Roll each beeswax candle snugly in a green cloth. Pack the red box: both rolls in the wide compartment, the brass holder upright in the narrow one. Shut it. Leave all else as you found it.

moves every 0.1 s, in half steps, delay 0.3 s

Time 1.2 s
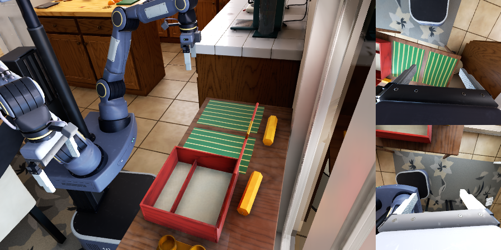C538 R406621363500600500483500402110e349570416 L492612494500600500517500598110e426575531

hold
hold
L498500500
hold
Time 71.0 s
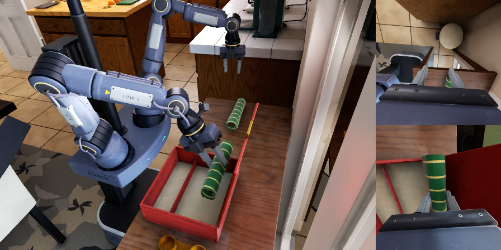C538 R508648379544588483582453467037e409571394 L539651537501600500593499463053e464574554

hold
hold
hold
hold
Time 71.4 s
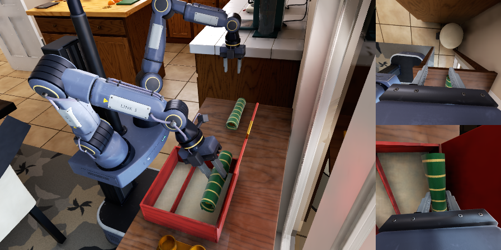C538 R507652376544588484582453468037e410571393 L539650537500600500593500463053e464574554

R499522502
R500546502498500500500
R500564500
R498566500
R496562501
R494552501
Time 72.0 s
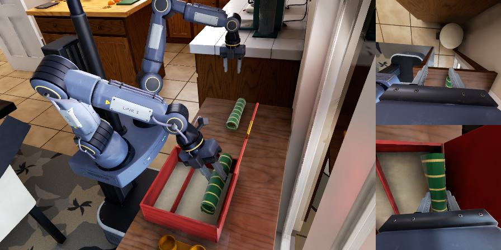C538 R508656376544588483582453468037e412572393 L539650537500600500593500463053e464574554

R493538504
R489528505
R487522505
R486520503500500500515
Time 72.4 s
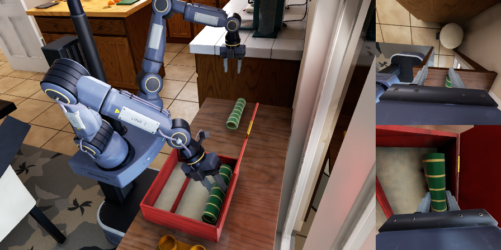C538 R507670376544588483583453469037e418574391 L539650537500600500593500463053e464574554

R490512502
R494506501
hold
hold
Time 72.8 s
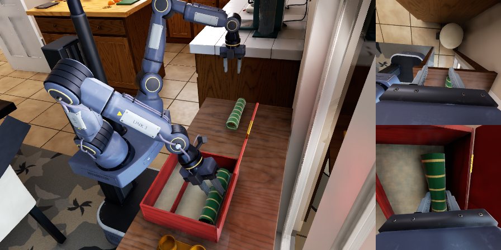C538 R505674377544588483582453469037e419574391 L539650537500600500593500463053e464574554

hold
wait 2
R489482505
R481458507
R483432506
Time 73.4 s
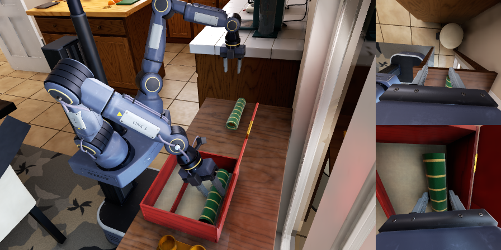C538 R505675377544588483583453469052e419574391 L539650537500600500593500463053e464574554

R489418507500502500503
R502422526
R511436553
R520470580
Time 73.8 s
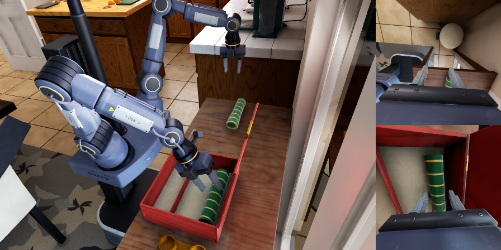C538 R502666378544588483582453469052e412571393 L539650537500600500593500463053e464574554

R524498595
R528512602
R526512603
R527512607
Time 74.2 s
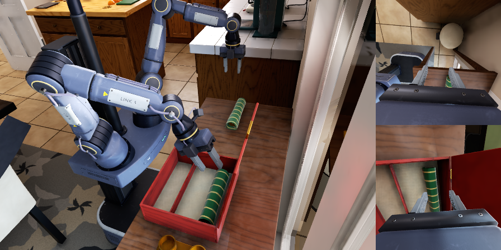C538 R505653389544588482582453468055e408569396 L539650537500600500593500463053e465574554

R526512603
R526512603
R526512603
R527512607
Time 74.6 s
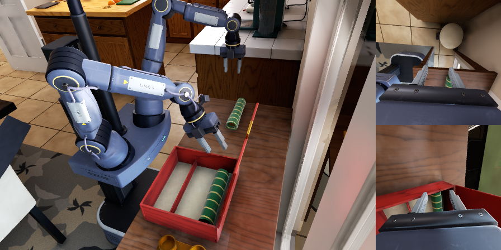C538 R511655413543588482582453468055e421570402 L539650537500600500593500463053e464574554

R527512607
R526512603
R526512603501500498500
R526512603
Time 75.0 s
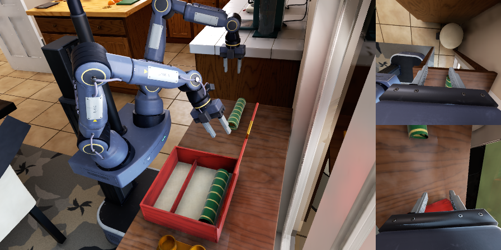C538 R517658436543588482582453468055e433572412 L539651537500600500593500463053e464574554

R526512605
R525510601
R526510603
R525512601
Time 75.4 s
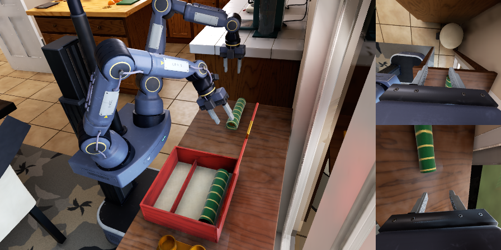C538 R523660458544588483582453467055e444576425 L539651537500600500593500463053e464574554

R524512595
R516508574
R511506553
R504502526
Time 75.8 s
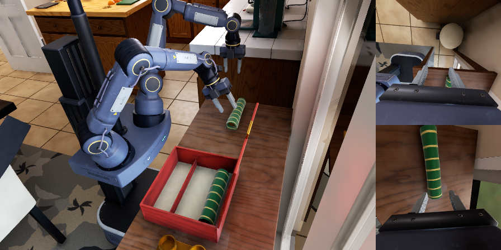C538 R529662479544588482582453467055e453583440 L539651537500600500593500463053e464574554

R500502508
hold
hold
hold
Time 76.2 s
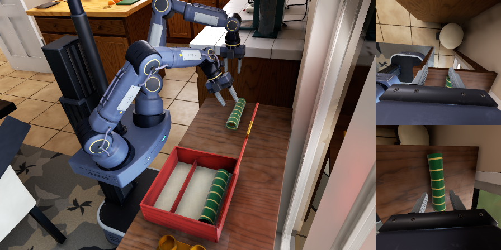C538 R531663489544588483582453467055e455586445 L539651537500600500593500463053e464574554

hold
hold
R497500497
hold
R498500499
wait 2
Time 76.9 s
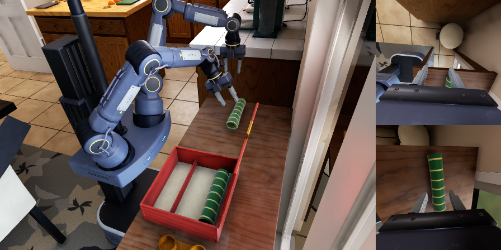C538 R531663489544588483582453467055e455586445 L539651537500600500593500463053e464574554

R505522497
R511542493500502500500
R518552489 L498502499
R518546491500500500500
R516538492
R511528493500500500500e517516496
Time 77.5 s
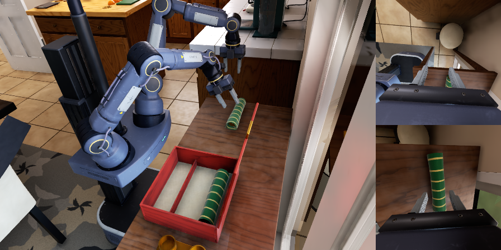C538 R533669488544588482582453467055e458589446 L539651537500600500593500463053e464574554

R505516497
hold
hold
R496500499500500500478
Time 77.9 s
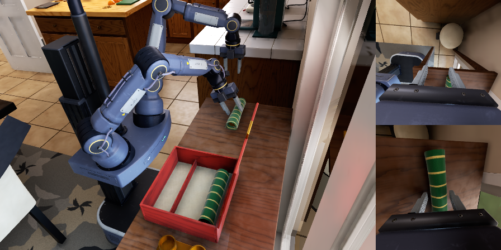C538 R537676487543588482582453467055e461593446 L539651537500600500593500463053e464574554

hold
hold
hold
hold
hold
